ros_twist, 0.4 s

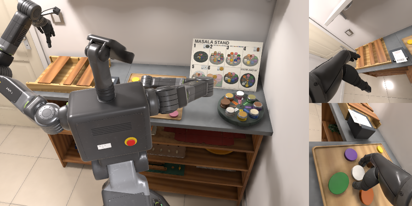R 434 -148 21, -3 -1 -100, 95 33 -3, 63, tips 15 8 124, 24 86 125, 6 85 125, -10 41 66, -21 39 59. L 495 243 465, 0 0 -100, -100 2 0, 96, tips 15 12 123, 21 -106 124, 4 -106 125, -13 -107 122, -28 -104 102. Base. Camera -759 -54 1053, 74 -12 -66, -20 -98 -5

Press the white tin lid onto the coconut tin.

right_twist: {linear: {x: 0.000, y: 0.000, z: 0.000}, angular: {x: 0.00, y: 0.00, z: 0.00}}
right_gripper: {position: 0.052}
right_thumb: {thumb_x: 0.001, thumb_y: 0.013, thumb_z: 0.000}
right_index: {index_x: 0.000, index_y: -0.012, index_z: 0.000}
right_middle: {middle_x: 0.000, middle_y: -0.014, middle_z: 0.000}
right_ring: {ring_x: 0.000, ring_y: 0.000, ring_z: 0.000}
right_little: {little_x: 0.000, little_y: 0.000, little_z: 0.000}
left_twist: {linear: {x: 0.000, y: 0.000, z: 0.000}, angular: {x: 0.00, y: 0.00, z: 0.00}}
left_gripper: {position: 0.096}
left_thumb: {thumb_x: 0.000, thumb_y: 0.000, thumb_z: 0.000}
left_index: {index_x: 0.000, index_y: 0.000, index_z: 0.000}
left_middle: {middle_x: 0.000, middle_y: 0.000, middle_z: 0.000}
left_ring: {ring_x: 0.000, ring_y: 0.000, ring_z: 0.000}
left_little: {little_x: 0.000, little_y: 0.000, little_z: 0.000}
cmd_vel: {linear: {x: 0.000, y: 0.000}, angular: {z: 0.000}}
